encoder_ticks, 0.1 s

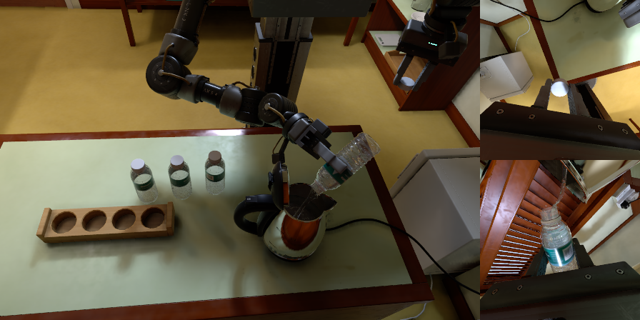R joints 44 28 -71 103 28 -28 -10, 662 -56 1066, 88 47 6, -26 58 -77, 45. L joints 125 16 -113 107 -69 28 148, 487 124 1140, 0 0 -100, -53 -85 0, 31. Torso joints 789. Camera 998 -328 1568, -59 11 -80, 10 99 5
2547,2366,1238,3222,2371,1728,1935,45,3470,2234,766,3269,1269,2370,3730,31,789

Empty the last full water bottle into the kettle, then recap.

2547,2367,1239,3223,2370,1729,1936,41,3470,2234,766,3269,1269,2370,3731,0,789
